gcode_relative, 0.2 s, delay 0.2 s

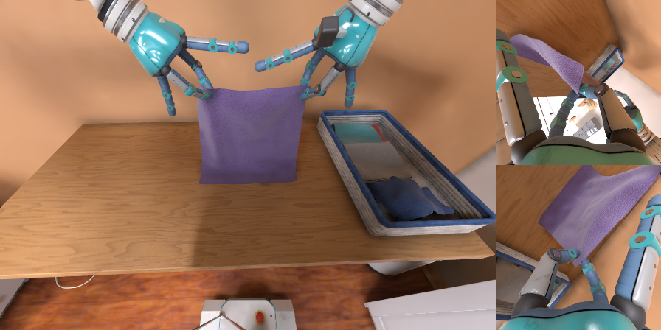R 480 -105 196, 15 38 -91, 99 1 17, 0, tips 0 -6 122, 98 0 106, 0 7 121, -98 0 106. L 479 74 200, 12 -63 -77, 99 0 16, 0, tips 0 6 122, 98 0 107, 0 -7 122, -99 0 106. Base. Head 0 48. Camera 155 0 353, 67 0 -74, 0 -100 0

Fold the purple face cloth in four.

T1 G91 G1 X16.8 Y0.0 Z-14.5 A0.0 B-1.2 C0.0 S0.0
T2 G91 G1 X16.6 Y-1.0 Z-13.6 A0.0 B-1.1 C-0.1 S0.0
